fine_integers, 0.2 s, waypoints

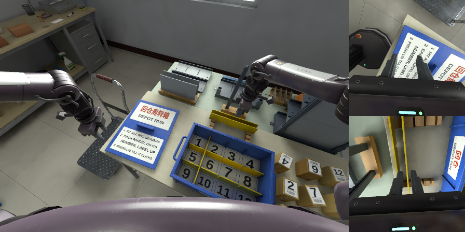R 578 -342 921, 0 0 -100, -91 41 0, 16. L 433 324 963, 0 0 -100, 100 0 0, 40. Base. Head 0 54. Camera 130 0 1515, 58 0 -81, 0 -100 0
57763,-34189,92141,17024,-26399,-49,1621,43301,32371,96263,-22248,-22171,26,3967,0,0,0,-11,9427

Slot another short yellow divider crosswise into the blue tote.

57737,-34168,92110,17055,-26378,-7,1621,43310,32444,96237,-22250,-22174,22,3967,-44,-62,-5,-7,9429
